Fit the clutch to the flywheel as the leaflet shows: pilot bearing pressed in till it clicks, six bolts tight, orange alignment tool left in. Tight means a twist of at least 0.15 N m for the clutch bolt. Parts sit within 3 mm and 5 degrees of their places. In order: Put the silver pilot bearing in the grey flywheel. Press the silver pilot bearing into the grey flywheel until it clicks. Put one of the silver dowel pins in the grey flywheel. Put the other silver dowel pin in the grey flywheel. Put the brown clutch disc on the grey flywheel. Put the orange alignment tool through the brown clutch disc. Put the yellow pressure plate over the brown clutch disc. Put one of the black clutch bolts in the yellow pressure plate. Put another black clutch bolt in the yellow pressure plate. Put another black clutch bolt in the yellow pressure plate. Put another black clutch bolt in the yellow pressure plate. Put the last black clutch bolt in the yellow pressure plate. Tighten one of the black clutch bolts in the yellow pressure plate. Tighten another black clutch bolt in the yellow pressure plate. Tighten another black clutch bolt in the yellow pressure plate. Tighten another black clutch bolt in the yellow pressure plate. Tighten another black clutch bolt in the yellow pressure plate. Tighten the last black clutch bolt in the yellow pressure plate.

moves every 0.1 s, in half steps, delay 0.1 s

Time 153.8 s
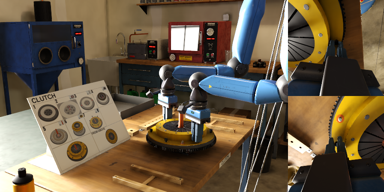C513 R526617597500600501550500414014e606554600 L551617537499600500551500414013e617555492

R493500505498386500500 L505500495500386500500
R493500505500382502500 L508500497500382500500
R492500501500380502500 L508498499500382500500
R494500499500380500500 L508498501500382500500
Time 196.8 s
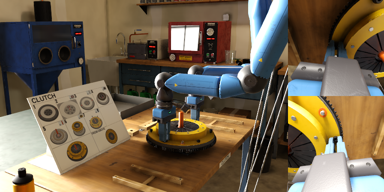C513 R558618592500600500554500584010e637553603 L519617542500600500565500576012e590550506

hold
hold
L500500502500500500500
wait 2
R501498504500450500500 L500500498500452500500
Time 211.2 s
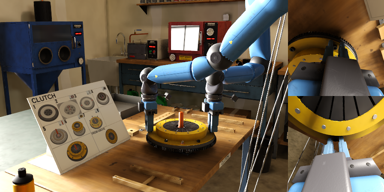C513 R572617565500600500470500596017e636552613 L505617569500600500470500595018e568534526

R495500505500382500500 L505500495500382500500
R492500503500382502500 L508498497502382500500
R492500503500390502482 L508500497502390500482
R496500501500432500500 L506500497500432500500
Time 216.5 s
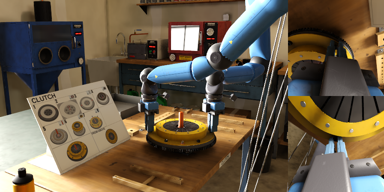C513 R572617565500600500476500597010e636553613 L505617569500600500476500597011e567533526

R497500492498618500500 L500498510502618500500
R497500494498618500500 L502498510502618500500
R495500495500618500500 L503498510502618502500
R493500497500618500500 L505498507502620502500
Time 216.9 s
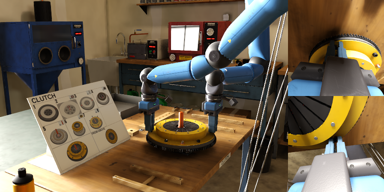C513 R572617563500600500561500579010e635553612 L505617570500600500561500580011e567532527

R491500497500618500500 L505498507500620500500
R492500499500610500510 L505498505500610500510
R496500501500568502507 L503498504500568500507
R498500500500516502500 L499498504500514500500
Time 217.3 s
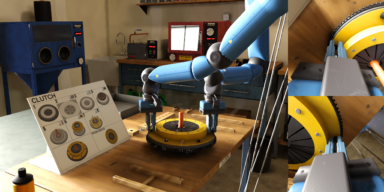C513 R570617563501600500600499504010e634553611 L507617571500600500600500504011e568533527

R502500502500454500500 L494498503502454502500
R507500503500406500500 L492498501502406502500
R506500501498384500500 L495502497500386500500
R507500503500382500500 L495500495500382498500
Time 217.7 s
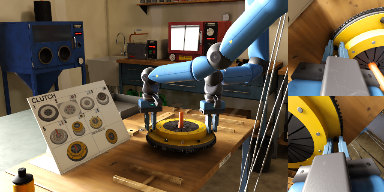C513 R571617563500600500596500529017e634553612 L506617572500600500595500530018e568533527

R505498505500382500500 L495500493500382498500
R505498507500382500500 L495498493500382500500
R503500508500382500500 L497498492500382500500
R501500508500382500500 L501500492500382500500
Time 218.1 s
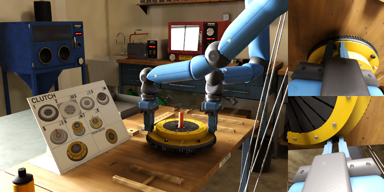C513 R572617564500600500536500593017e635553613 L504617570500600500536500593018e567532527

R499500508500382500500 L503500491500382500500
R497500509500382500500 L505500491500382500500
R495500507500382500500 L505500493500382500500
R495500505500382500500 L505500495500382500500
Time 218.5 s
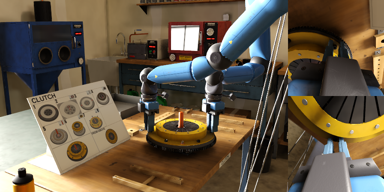C513 R572617566500600500450501587017e637553613 L505617569500600500450500587018e568534526

R494498503500382502500 L506500497500382500500
R494498501500390502482 L508500497500390500482
R496500501500432500500 L506500499500432500500
R498500500500484500500 L502500500500484500500
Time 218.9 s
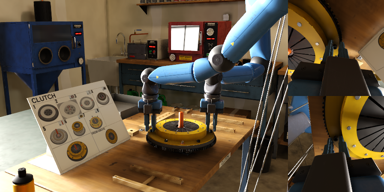C513 R571617567500600500401500517017e636553612 L506617567500600500401500517018e569535524

R502500500500546500500 L498500500500546500500
R506500499500594500500 L494500501500594500500
R508500497500614500500 L490500503500614500500
R505500495500618500500 L491500505500618500500
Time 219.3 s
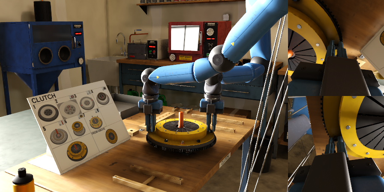C513 R571617566500600500409500542010e637553612 L506617568500600500409500542011e569535525

R505500493500618498500 L493500507500618502500
R503500493500618498500 L493500507502618502500
R501500492500618500500 L495500509500618500500
R499500492500618500500 L495500509500618500500
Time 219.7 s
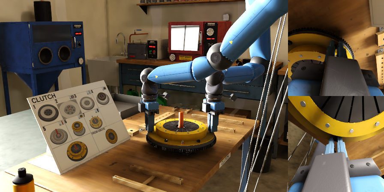C513 R572617565500600500476500597010e636553613 L505617569500600500476500597011e567533526

R497500492500618500500 L498500510500618502500
R495500493500618500500 L500500510502618502500
R495500495500618500500 L502500510502618500500
R493500495498618500500 L503500510502618500500
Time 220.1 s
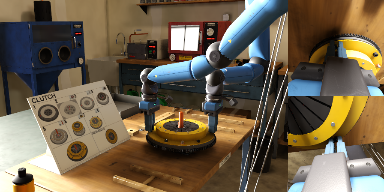C513 R572617563500600500561500579010e635553612 L505617570500600500561500579011e567532527

R491500497498618500500 L503500508502618502500
R492500499500610500510 L505500507502610502510
R494500501500568500507 L503500506500568502507
R498500500500524500500 L499498506500524500500
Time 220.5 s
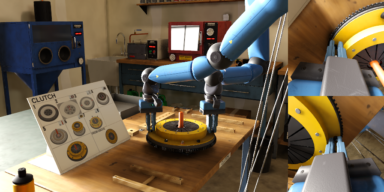C513 R570617563500600500600500504010e634553611 L507617571500600500600500504011e568533527

hold
L500500500
hold
hold
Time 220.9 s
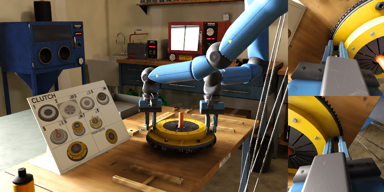C513 R570617563500600500600500493017e633553611 L506617572500600499600500494018e568533527

hold
hold
hold
R504500501500450500500 L496500501500450500500
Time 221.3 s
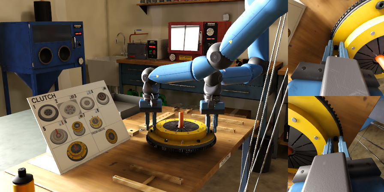C513 R570617563500600500600500494017e633553611 L506617571500600500600500494018e568533527

R507500503500400500500 L494500499500402500500
R507498503500384500500 L493498497500384500500
R507498503500384500500 L493498495500382500500
R507500505500382500500 L495498495500382500500
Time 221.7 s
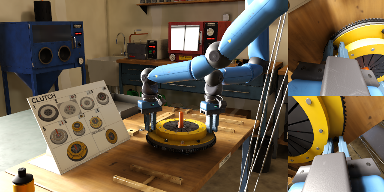C513 R571617563500600500586500550017e634553612 L505617571500600500586500550018e567532527

R505500507500380500500 L497500492500382500500
R503500508500382500500 L499500492500382500500
R501500508500382500500 L499500492500382500500
R499500508500382500500 L501500492500382500500
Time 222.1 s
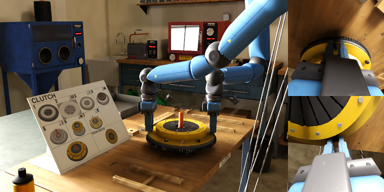C513 R572617564500600500515500599017e636553613 L505617570500600500515500599018e567532527

R497500507500382500500 L503500491500382500500
R495500505500382500500 L505498493500382500500
R495498505500382500500 L507498495500382500500
R493498505500382500500 L508500497500382500500
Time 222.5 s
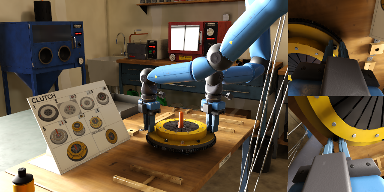C513 R572617566500600500432500573017e637553613 L505617568500600500432500573018e568534525

R492500503500390500482 L506500499500390500482
R496500501500432500500 L504500499500432500500
R500500500500484500500 L502500500500484500500
R504500499500546500500 L498500500500546500500
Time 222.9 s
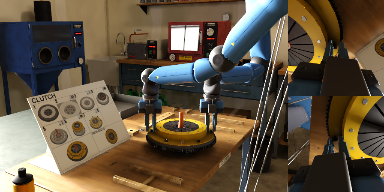C513 R570617567500600499401500511017e636553612 L506617568500600500401500511018e569535524

R506500497500594500500 L492500501500594502500
R507500495500614500500 L490500503500614502500
R505500495500618500500 L491500505500618500500
R505500493500618500500 L493500507500618500500
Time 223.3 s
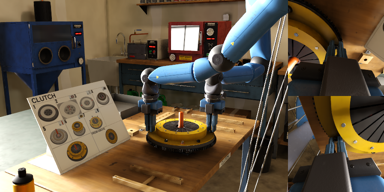C513 R571617566500600500421500561010e637552613 L506617568500600500421500561011e569534525

R503500493500618500500 L493500507500618502500
R501500492500618498500 L495500509500618502500
R499500492500618498500 L496500511500618502500
R497500492500618500500 L498500510500618500500
